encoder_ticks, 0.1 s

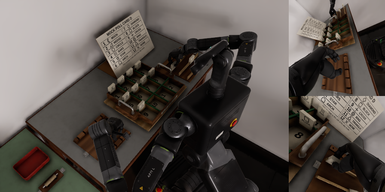R joints 92 69 -102 110 60 -47 42, 501 -303 55, 0 0 -100, 98 20 0, 13, tips 15 32 125, 24 60 125, 7 60 125, -10 40 66, -21 39 59. L joints 103 113 -89 134 116 -68 -39, 255 347 165, 0 0 -100, -54 84 0, 30, tips 15 -25 124, 24 -70 125, 7 -69 125, -10 -41 66, -22 -39 60. Torso joints 252. Base. Camera -261 634 1150, 48 -42 -77, -66 -75 1
3098,2829,885,3296,2730,1518,2529,13,15,32,125,24,60,125,7,60,125,-10,40,66,-21,39,59,3216,3330,1035,3570,3367,1270,1609,30,15,-25,124,24,-70,125,7,-69,125,-10,-41,66,-22,-39,60,252,0,0,2048

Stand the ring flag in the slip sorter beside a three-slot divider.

3098,2829,885,3296,2730,1518,2529,10,15,34,124,24,58,125,6,58,125,-10,40,67,-21,39,59,3216,3330,1035,3570,3367,1270,1609,30,15,-24,124,24,-70,125,6,-69,125,-10,-40,65,-21,-39,60,252,0,0,2048
